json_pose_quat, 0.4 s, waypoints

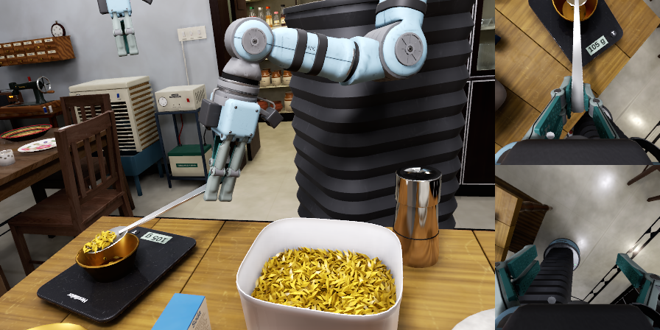R 552 -212 307, 0 0 -100, 0 -100 0, 120. L 445 260 104, 34 -2 -94, 17 -98 8, 16. Camera 514 815 341, -21 -92 -35, -96 26 -11
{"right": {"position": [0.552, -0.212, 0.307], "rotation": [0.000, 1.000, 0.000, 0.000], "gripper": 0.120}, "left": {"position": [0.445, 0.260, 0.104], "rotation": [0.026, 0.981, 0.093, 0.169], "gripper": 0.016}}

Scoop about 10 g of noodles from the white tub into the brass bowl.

{"left": {"position": [0.455, 0.267, 0.142], "rotation": [0.078, 0.990, 0.109, 0.049], "gripper": 0.000}}
